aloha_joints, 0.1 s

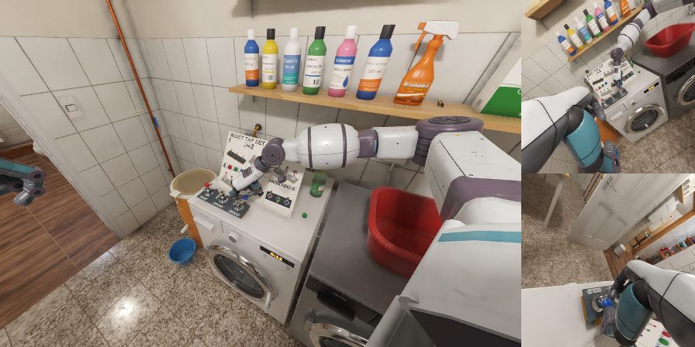R joints 104 73 -98 112 93 -40 -38, 647 -318 98, 21 -9 -97, 38 92 -1, 5, tips 23 39 133, 27 73 135, 9 56 78. L joints 86 51 -34 117 98 -93 -8, 581 180 398, 0 0 -100, -35 94 1, 28, tips 24 -24 133, 25 -92 135, 9 -54 93. Torso joints 492. Base. Head -37 37. Camera 178 -52 623, 64 -48 -60, -60 -80 0
[1.503, 0.885, -0.585, 2.048, 1.709, -1.623, -0.138, 0.24, 0.024, -0.024, 0.133, 0.025, -0.092, 0.135, 0.009, -0.054, 0.093, 1.816, 1.282, -1.706, 1.961, 1.620, -0.690, -0.665, 0.04, 0.023, 0.039, 0.133, 0.027, 0.073, 0.135, 0.009, 0.056, 0.078, 0.492, 0.000, 0.000, 0.000, -0.641, 0.643]

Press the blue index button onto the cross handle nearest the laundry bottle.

[1.503, 0.885, -0.584, 2.050, 1.710, -1.621, -0.136, 0.24, 0.024, -0.024, 0.133, 0.024, -0.092, 0.136, 0.009, -0.055, 0.092, 1.822, 1.229, -1.704, 1.925, 1.616, -0.685, -0.650, 0.00, 0.026, 0.052, 0.127, 0.029, 0.062, 0.130, 0.009, 0.056, 0.079, 0.492, 0.000, 0.000, 0.000, -0.640, 0.643]
